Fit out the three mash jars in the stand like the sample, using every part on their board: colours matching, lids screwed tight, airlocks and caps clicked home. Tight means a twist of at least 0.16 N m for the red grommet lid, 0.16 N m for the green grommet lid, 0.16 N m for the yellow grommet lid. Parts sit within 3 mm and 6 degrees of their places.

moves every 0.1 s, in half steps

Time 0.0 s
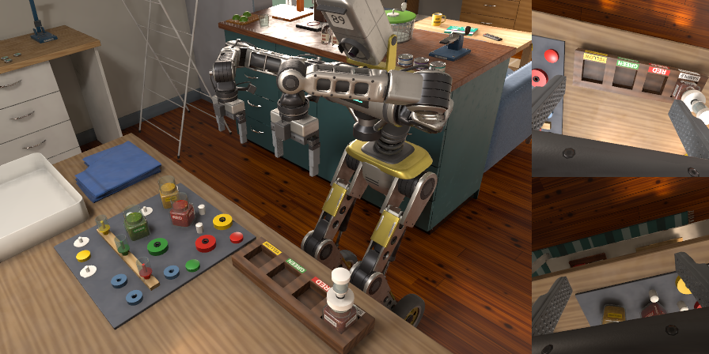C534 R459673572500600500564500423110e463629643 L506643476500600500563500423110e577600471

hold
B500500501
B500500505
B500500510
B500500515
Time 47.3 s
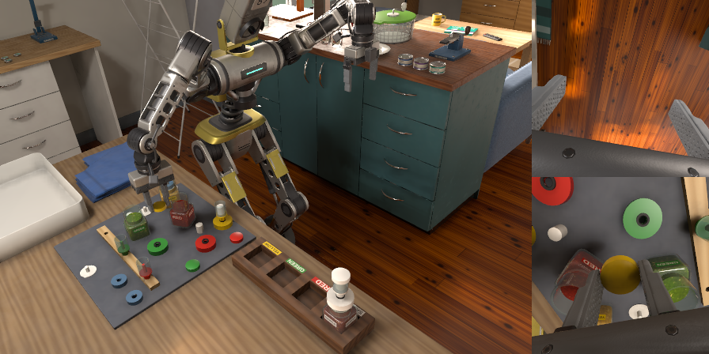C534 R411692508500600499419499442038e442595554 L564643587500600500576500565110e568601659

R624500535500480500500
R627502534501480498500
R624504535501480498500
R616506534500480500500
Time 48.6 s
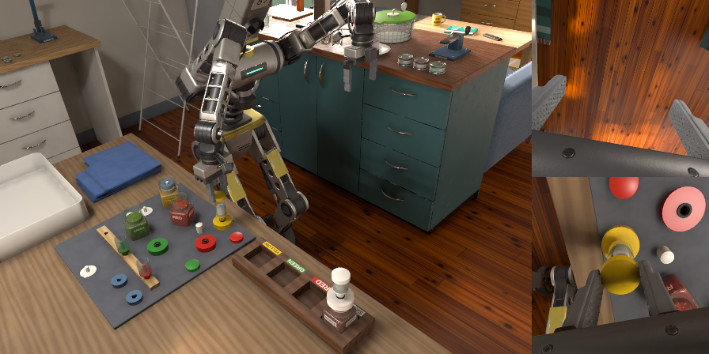C534 R449696519500600500433500426038e466593571 L564643587500600500576500565110e568601659

R498522499e507514490
R500520500e512516492
R500518500e511516494
R500516500e511514496
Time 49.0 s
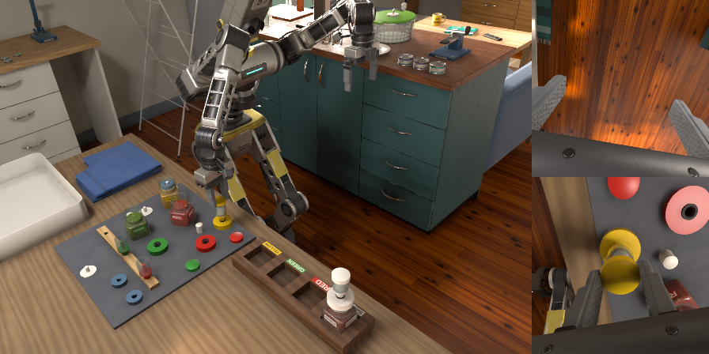C534 R449700519500600500433500426038e468596569 L564643587500600500576500565110e568601659

R500514500e507510494
R500512500e502506495
R500512500
R500514500
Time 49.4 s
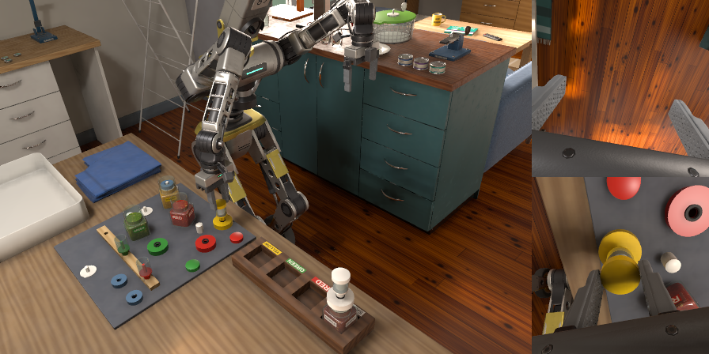C534 R449702519500600500433500426038e469598567 L564643587500600500576500565110e568601659

R500516500
R500520500e508514492
R500520500e509514495
Re506512496
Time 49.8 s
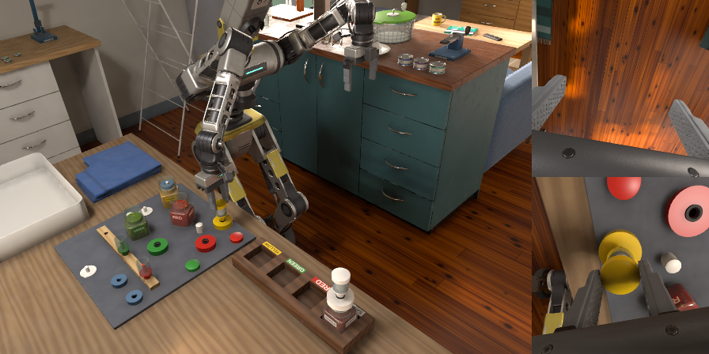C534 R449703519500600499433500426038e470599567 L564643588500600499576500565110e568601659

R500514500
R500508500e510508502
R500504500e510506502
R500502500500500500536e504502502
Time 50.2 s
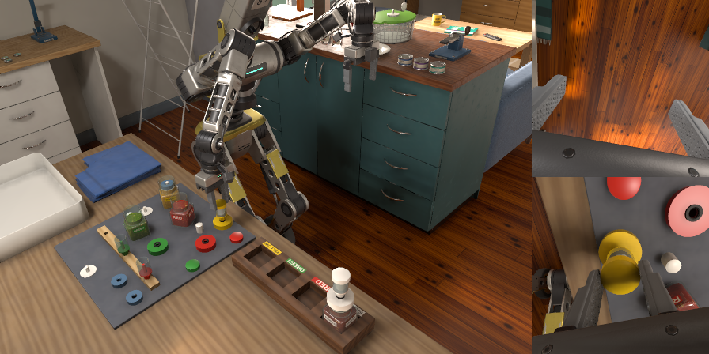C534 R449703519500600500433500426038e471600568 L564643587500600500576500565110e568601659

R500500500
hold
hold
R500504500
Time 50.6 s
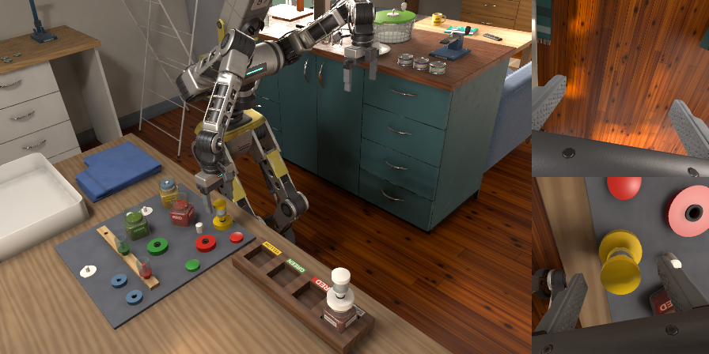C534 R449703519500600500433500426074e471600568 L564643587500600500576500565110e568601659

R498522499
R498544499
R500554500e506534476
R499554502e517542481
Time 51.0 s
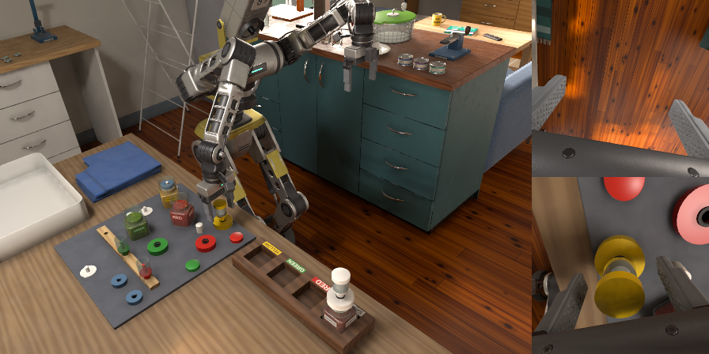C534 R449712519500600500433500426074e472604564 L564643587500600500576500565110e568601659

R499548502e521542487
R500538500e517538490
R501528498e510526493
R500518500500498500477e502514495
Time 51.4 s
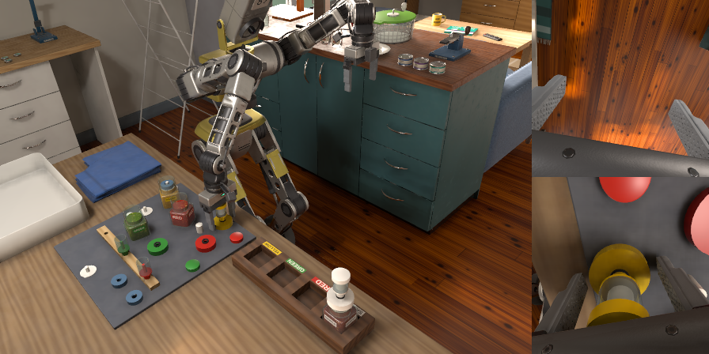C534 R449719519500600500433500426074e475612562 L564643587500600500576500565110e568601659

hold
hold
hold
R500498500
R500480500500500500490
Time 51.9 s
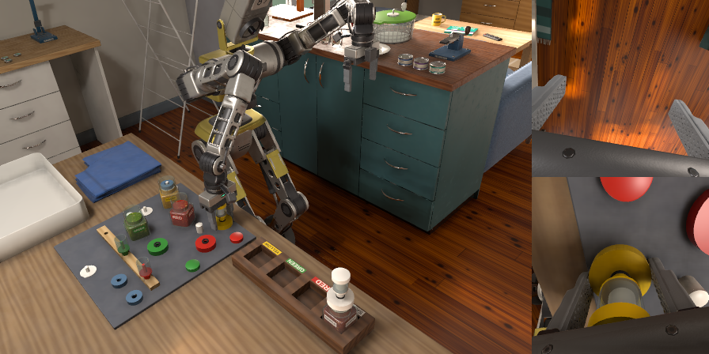C534 R449720519500600500434500425059e475613561 L564643587500600500576500565110e568601659

R500454500500498500500
R497418503500488500500
R488394508500476500500
R469396521500464500500
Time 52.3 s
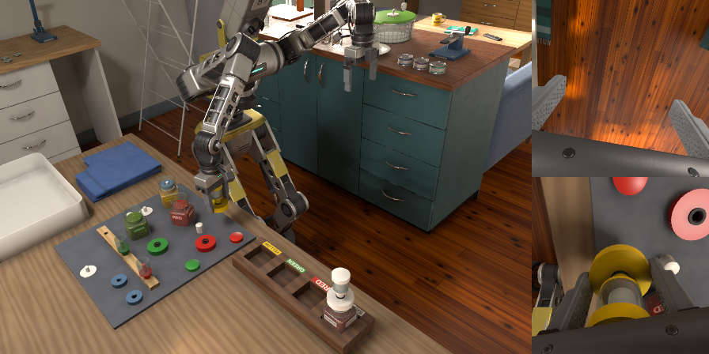C534 R448704520500600499441500419059e475603569 L564643587500600500576500565110e568601659

R448414534500452500500
R426440548502444501500
R410460559502440501500
R399478565502436501500
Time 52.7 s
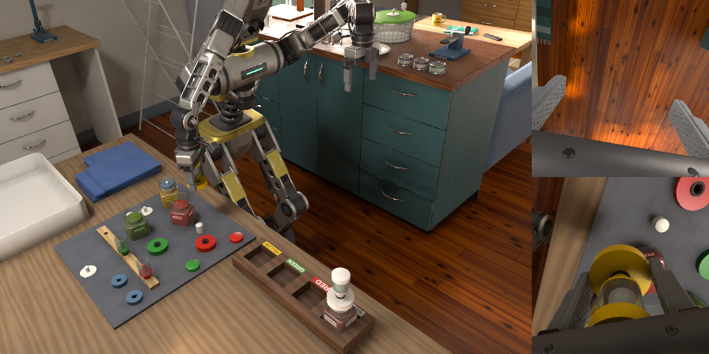C534 R430689531501600499484499401059e464588575 L564643587500600500576500565110e568601659

R394492571502434501500
R394502571501434503500
R400506567499438502500
R422510553501452503500
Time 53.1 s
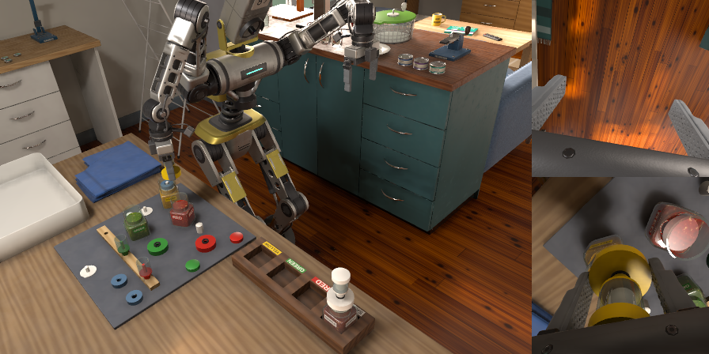C534 R408689546501600499531499405059e441577577 L564643587500600500576500565110e568601659

R448512534501468503500
R474508515501484503500
hold
hold
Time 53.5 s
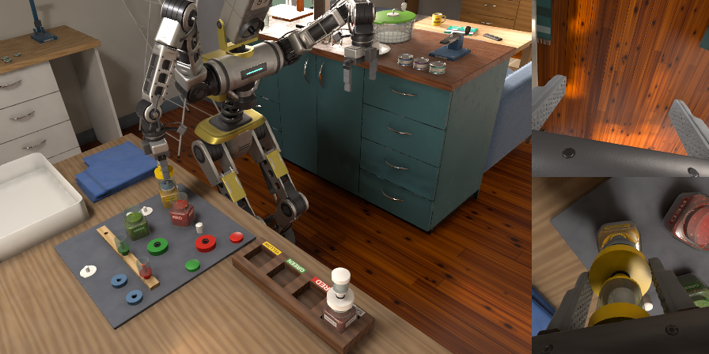C534 R403690550500600500541500409059e432575577 L564643587500600500576500565110e568601659

R500500500500500500500
R500500500
R500502500
R500510500500496500500
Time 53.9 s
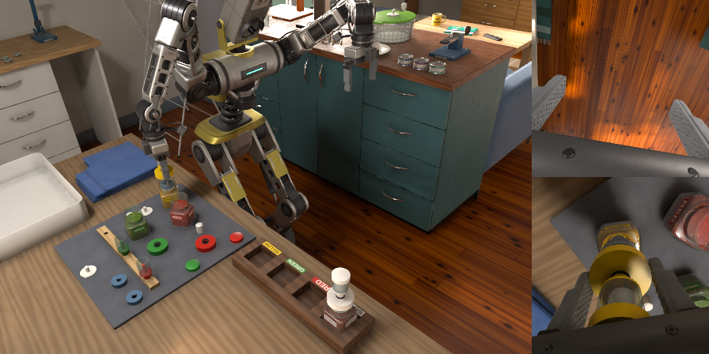C534 R403691550500600500541500409059e432575577 L564643587500600500576500565110e568601659

R500520500500494500500
R500522500500496500500
R500522500500498500500
R499520502e473504488
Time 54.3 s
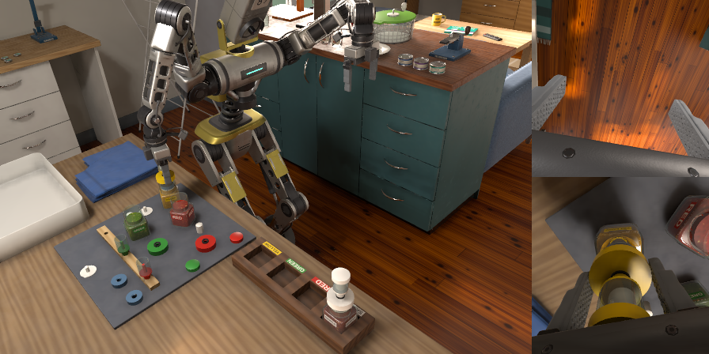C534 R403696550500600500544500410059e428577573 L564643587500600500576500565110e568601659

R500516500e471504491
R500514500
R500512500500504500500
R500506500500524500500e493502497
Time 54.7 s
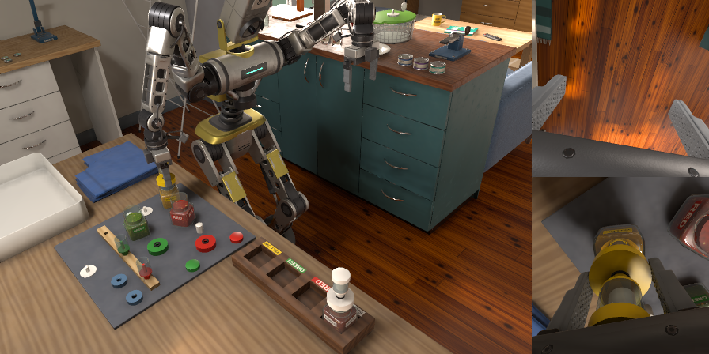C534 R403698550500600500541500409059e424577572 L564643588500600500576500565110e568601659

R500504500500550500500
R500506500500578500500
R500506500500600500500e547516477
R500506500500608500500
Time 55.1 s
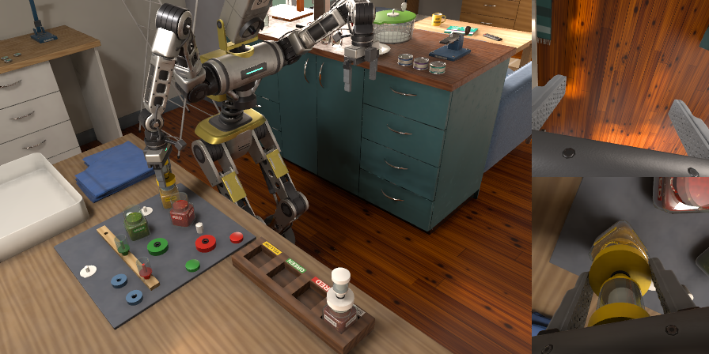C534 R403698550500600500480500402059e429579570 L564643588500600500576500565110e568601659

R501506498500610500500
R501506498500610500500
R501506498500610500500
R501506498500610500500
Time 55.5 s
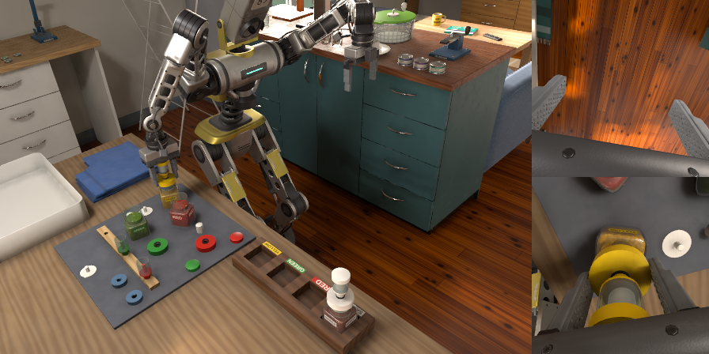C534 R403698550500600500415500448059e441583565 L564643588500600500576500565110e568601659

R501506498500610500500
R501506498500610500500
R499506497498610499500
R499506497498610499500
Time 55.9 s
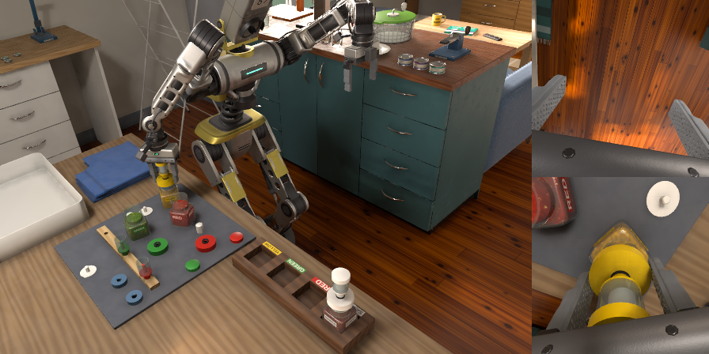C534 R403698550500600500401500517059e451590562 L564643587500600500576500565110e568601659

R499506497500610500500
R500506500500610500500
R500506500500610500500
R500506500500610500500
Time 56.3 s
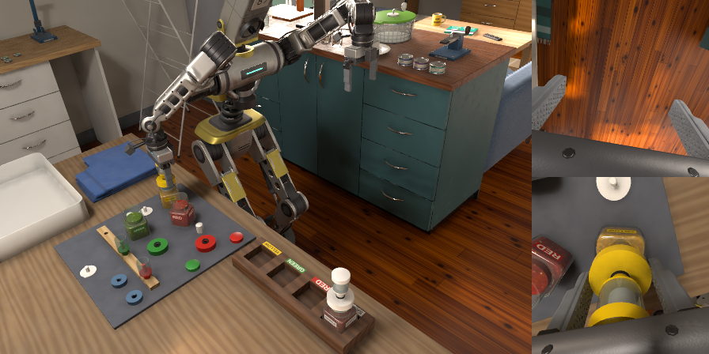C534 R403698550500600500454500589059e458598559 L564643587500600500576500565110e568601659

R500506500499608502500e519526491
R500506500499608502500
R500506500500610500500
R500506500500610500500
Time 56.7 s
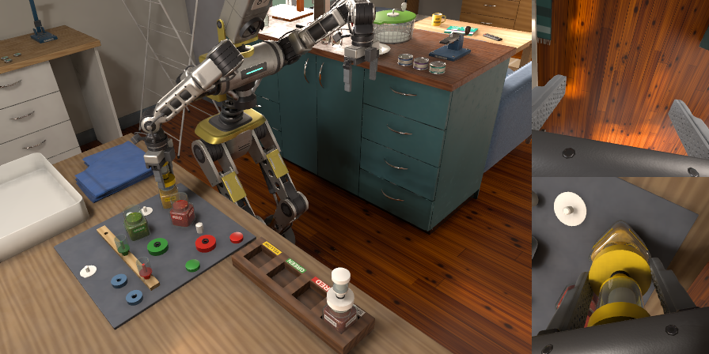C534 R403699550500600501524499597059e463603557 L564643587500600500576500565110e568601659

R500506500499610502500
R500506500499610502500e511522494
R500506500500610500500
R500506500500610500500
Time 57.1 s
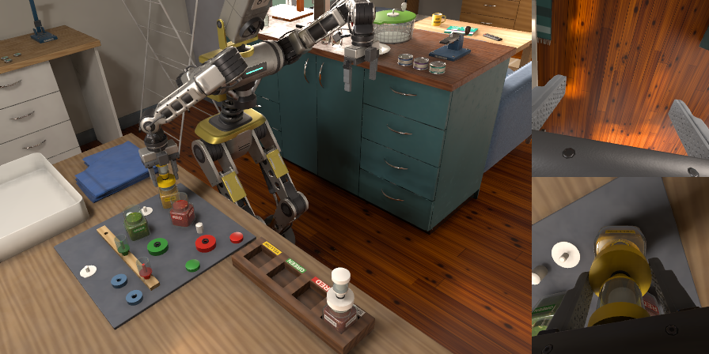C534 R403699550501600501592499539059e465608556 L564643587500600500576500565110e568600659

R502506501499610502500
R502506501499610502500e512520499
R500506500500606500500
R500508500500588500500
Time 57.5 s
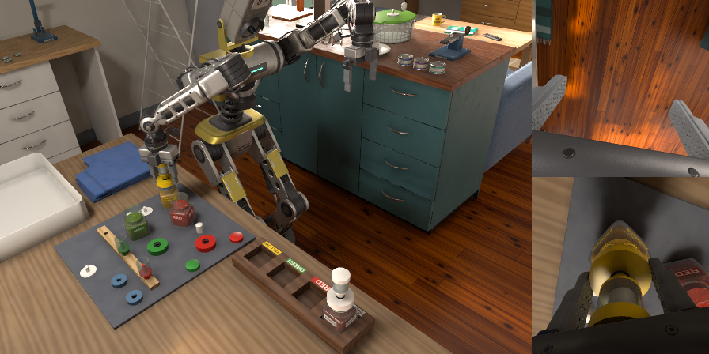C534 R403699550501600500593499462059e467612555 L564643587500600500576500565110e568601659

R502506501500566500500
R502506501500538500500
hold
hold
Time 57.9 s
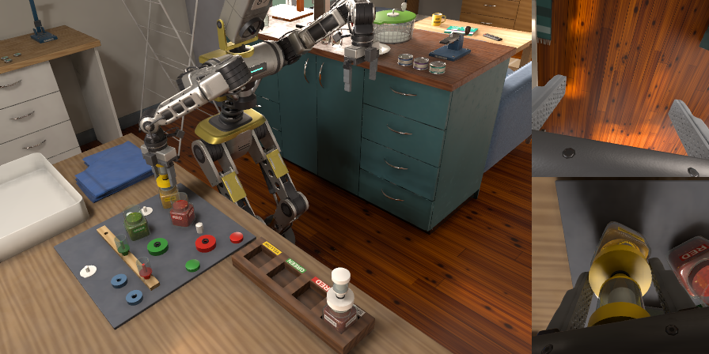C534 R403699550501600500581499442059e468613554 L564643587500600500576500565110e568601659

R502484501
R502460501500494500500e511476520
R501430498499464502500e511456535
R502414496500434500500e507444544
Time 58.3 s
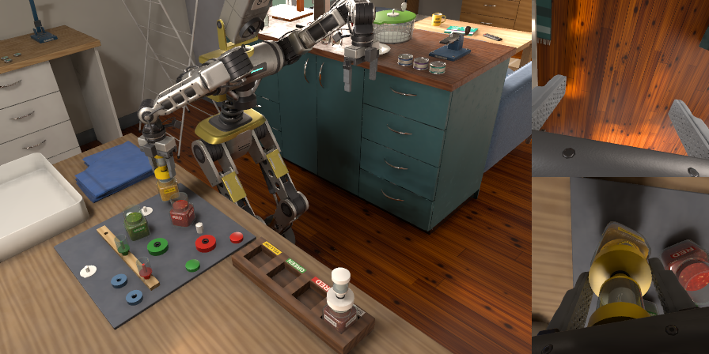C534 R403691550500600500588500452059e469608559 L564643587500600500576500565110e568601659

R502420490500414500500e500444544
R501436487500406500500e494450539
R501450483500402500500e489454535
R503458479500398500500e485456533
